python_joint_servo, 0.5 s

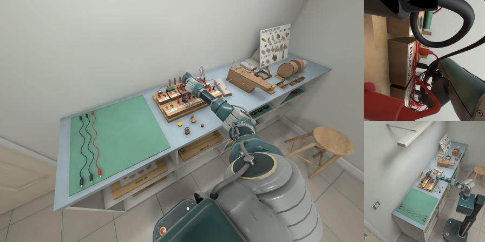R joints 38 47 -30 64 2 -36 -9, 696 -549 880, 28 -81 -52, 96 29 6, 1, tips 17 35 106, 19 56 108, 7 45 63, -11 43 56, -22 41 51. Torso joints 682. Base. Head -36 52. Camera 115 -49 1396, 50 -36 -79, -58 -81 0
arm.servo_j([0.666, 0.815, -0.518, 1.118, 0.026, -0.633, -0.164])
arm.gripper.move(0.001)
arm.move_thumb(0.017, 0.035, 0.106)
arm.move_index(0.019, 0.056, 0.108)
arm.move_middle(0.007, 0.045, 0.063)
arm.move_ring(-0.011, 0.043, 0.056)
arm.move_little(-0.022, 0.041, 0.051)
torso.move(0.682)
base.move(0.000, 0.000, 0.000)
head.move(-0.621, 0.900)

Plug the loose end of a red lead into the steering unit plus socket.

arm.servo_j([0.659, 0.807, -0.516, 1.104, 0.013, -0.619, -0.155])
arm.gripper.move(0.000)
arm.move_thumb(0.021, 0.059, 0.090)
arm.move_index(0.024, 0.034, 0.091)
arm.move_middle(0.007, 0.045, 0.064)
arm.move_ring(-0.010, 0.043, 0.056)
arm.move_little(-0.022, 0.041, 0.052)
head.move(-0.622, 0.902)
